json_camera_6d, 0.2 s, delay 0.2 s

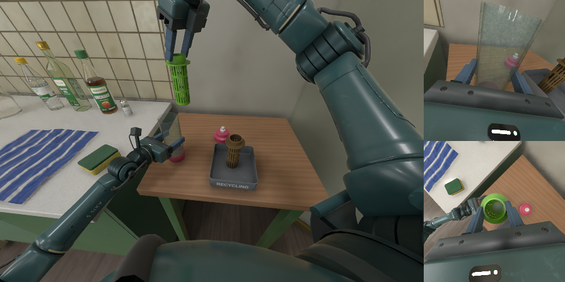R -95 -241 392, -37 49 79, 60 -52 60, 46. L -151 -17 564, 50 -47 73, 86 33 -39, 72. Base. Head -22 41. Camera 467, 0 -76 -66
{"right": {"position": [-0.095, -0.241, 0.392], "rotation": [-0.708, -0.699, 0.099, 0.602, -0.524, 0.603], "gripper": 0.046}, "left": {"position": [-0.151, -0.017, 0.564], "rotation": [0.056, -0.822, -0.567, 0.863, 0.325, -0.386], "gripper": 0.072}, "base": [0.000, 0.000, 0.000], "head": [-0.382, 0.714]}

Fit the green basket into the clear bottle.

{"right": {"position": [-0.152, -0.202, 0.394], "rotation": [-0.746, -0.664, 0.053, 0.536, -0.552, 0.639], "gripper": 0.044}, "left": {"position": [-0.151, -0.016, 0.564], "rotation": [0.057, -0.821, -0.567, 0.863, 0.327, -0.385], "gripper": 0.066}, "base": [0.000, 0.000, 0.000], "head": [-0.382, 0.714]}
